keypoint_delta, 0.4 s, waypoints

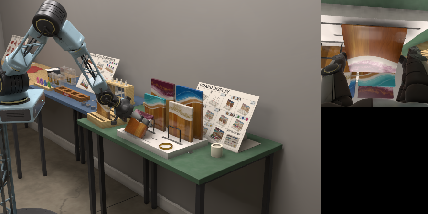R -120 701 2074, 57 65 50, -65 -1 76, 144, tips 0 -88 176, 30 102 174, 0 79 177, -30 104 173. Base. Camera 812, 0 29 96, 100 0 0

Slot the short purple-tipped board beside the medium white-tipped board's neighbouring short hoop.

R484513487511463529529463506t500525507i500506496m500459503r500500500 B500500500
